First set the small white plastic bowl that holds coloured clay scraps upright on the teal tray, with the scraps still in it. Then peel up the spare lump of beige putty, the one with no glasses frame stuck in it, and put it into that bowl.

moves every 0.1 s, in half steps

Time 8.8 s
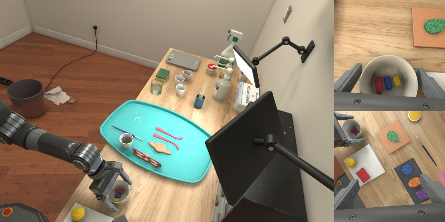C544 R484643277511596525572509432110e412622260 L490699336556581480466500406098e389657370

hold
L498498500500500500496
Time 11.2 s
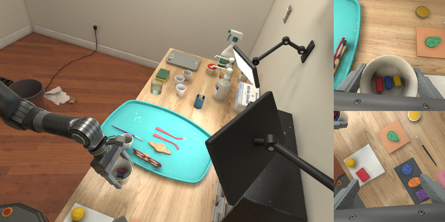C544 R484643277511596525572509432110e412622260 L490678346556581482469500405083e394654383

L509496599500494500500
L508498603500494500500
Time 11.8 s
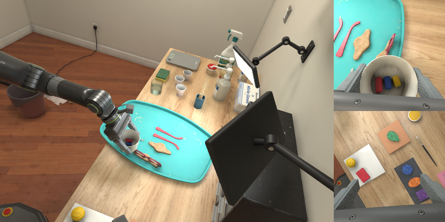C544 R484643277511596525572509432110e412622260 L494678382557581486476500403083e394638414

L508496603500494500500
L508496603500494498500
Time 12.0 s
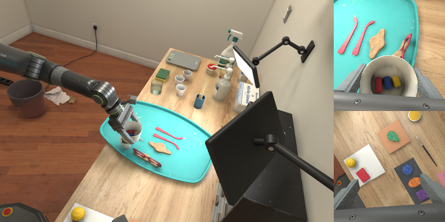C544 R484643277511596525572509432110e412622260 L495677394558581487478500402083e394631422

L508496603500494498500
L508496603502494500500
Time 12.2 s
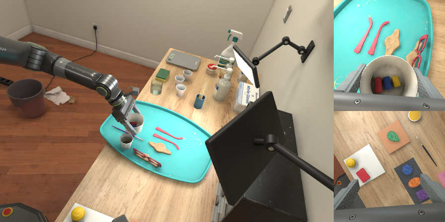C544 R484643277511596525572509432110e412622260 L496677405558580488481500402083e393625428

L508496603502494500500
L507500600500494500500
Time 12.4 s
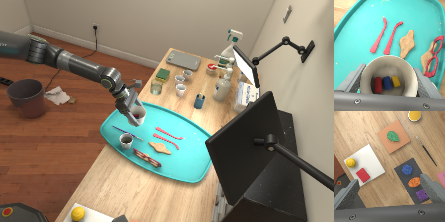C544 R484643277511596525572509432110e412622259 L497677417558581490483500402083e394619432

L505504596500494500500
L505522574502494498500
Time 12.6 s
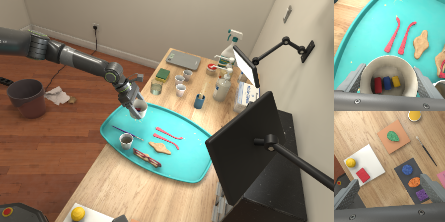C544 R484643277511596525572509432110e412622259 L498678427558581491485500401083e395616434

L503542547502496498500
L501554522
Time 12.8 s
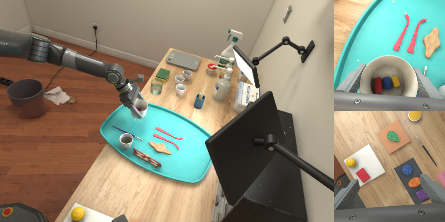C544 R484643277511596525572509432110e412622259 L499684432559580492486500401083e396618432

L499552506500498500500
L496552499
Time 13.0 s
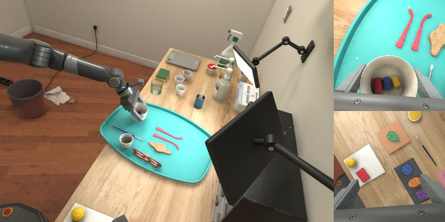C544 R484643277511596525572509432110e412622259 L499690432559581492486500401083e397622429

L496548497
L496538497
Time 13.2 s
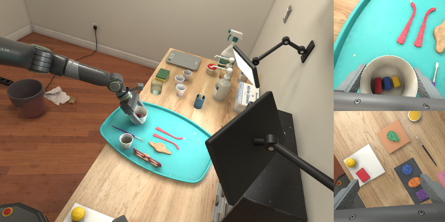C544 R484643277511596525572509432110e412622259 L499695432559580492486500401083e398625426

L498524498
L498510500
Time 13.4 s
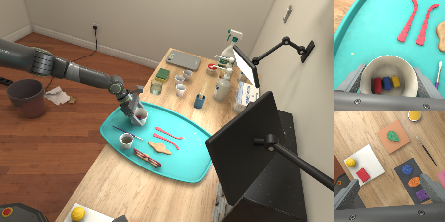C544 R484643277511596525572509432110e412622259 L499698432559580492487500401083e399627424

hold
L496500499
hold
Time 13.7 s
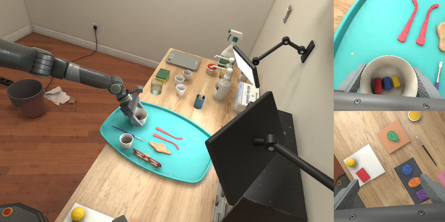C544 R484643277511596525572509432110e412622259 L499698432559580492487500401083e399627424

L496500497500500500523
hold
hold
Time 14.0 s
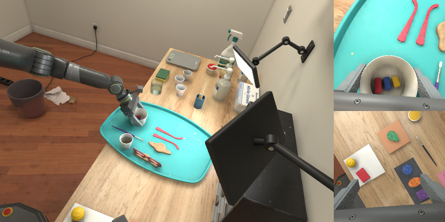C544 R484643277511596525572509432110e412622259 L499698432559580492486500401086e399627424

hold
hold
